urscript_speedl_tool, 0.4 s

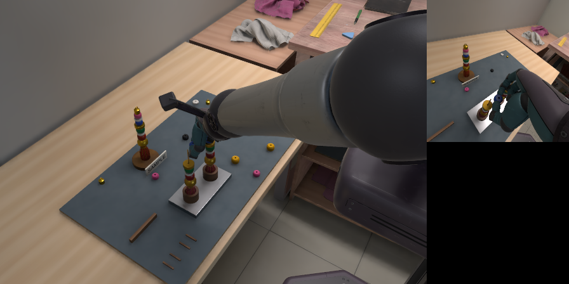R -47 562 581, -34 94 2, 7 0 100, 6, tips 18 32 106, 18 61 108, 6 45 63, -10 43 56, -22 42 51. Base. Camera 1512, 0 68 73, 100 1 0

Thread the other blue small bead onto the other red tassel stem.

speedl(in_tool([0.023, -0.001, 0.015, 0.00, 0.00, 0.00]), a=5)
rq_move(255)
set_thumb([0.000, 0.000, 0.000])
set_index([0.000, 0.000, 0.000])
set_middle([0.000, 0.000, 0.000])
set_ring([0.000, 0.000, 0.000])
set_little([0.000, 0.000, 0.000])
set_base([0.000, 0.000, 0.000])
